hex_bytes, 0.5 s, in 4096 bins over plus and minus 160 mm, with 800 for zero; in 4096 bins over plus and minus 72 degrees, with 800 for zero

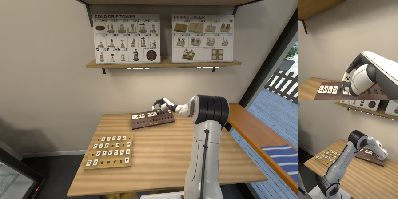R 51 596 736, -77 62 18, -3 -32 95, 18, tips 21 39 176, 22 94 177, 9 64 89, -15 61 79, -31 60 72. Base. Camera 805, 0 57 83, 100 0 0

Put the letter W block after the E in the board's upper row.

4FE8E783679C4216D2FA3800800800800800800800800800800800800800800800800800800
